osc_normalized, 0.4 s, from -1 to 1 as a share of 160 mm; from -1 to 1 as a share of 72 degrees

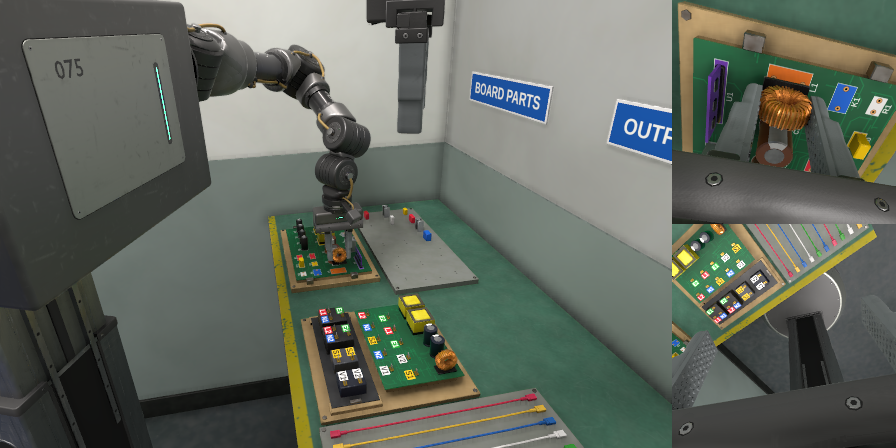R 456 7 488, 0 0 -100, 0 -100 0, 110. L 277 463 61, 0 1 -100, -92 -39 0, 33. Base. Camera 473 -439 564, -20 89 -42, 98 20 -3

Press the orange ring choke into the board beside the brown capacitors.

[0.000, 0.000, 0.000, 0.000, 0.000, 0.000, -1.00, -0.008, -0.006, -0.063, 0.001, -0.001, -0.003, 1.00, 0.000, 0.000, 0.000]
